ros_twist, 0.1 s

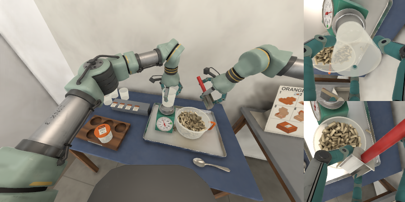R 534 -272 1047, 36 30 -89, 55 -83 -6, 88, tips 0 -11 147, 67 41 145, -54 42 145. L 575 -96 1025, 16 -7 -98, 80 60 8, 71, tips 0 43 146, 37 -21 146, -38 -21 146. Base. Head 0 40. Camera 112 1 1369, 76 0 -65, 0 -100 0

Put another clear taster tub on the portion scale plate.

right_twist: {linear: {x: -0.001, y: -0.007, z: -0.001}, angular: {x: 0.00, y: 0.00, z: 0.00}}
right_gripper: {position: 0.074}
right_thumb: {thumb_x: 0.000, thumb_y: 0.000, thumb_z: 0.000}
right_index: {index_x: 0.000, index_y: 0.000, index_z: 0.000}
right_middle: {middle_x: 0.000, middle_y: 0.000, middle_z: 0.000}
left_twist: {linear: {x: 0.000, y: -0.007, z: 0.000}, angular: {x: 0.00, y: 0.00, z: 0.00}}
left_gripper: {position: 0.056}
left_thumb: {thumb_x: 0.000, thumb_y: 0.000, thumb_z: 0.000}
left_index: {index_x: 0.000, index_y: 0.000, index_z: 0.000}
left_middle: {middle_x: 0.000, middle_y: 0.000, middle_z: 0.000}
cmd_vel: {linear: {x: -0.001, y: -0.006}, angular: {z: 0.00}}
head: {pan: 0.00, tilt: 0.00}
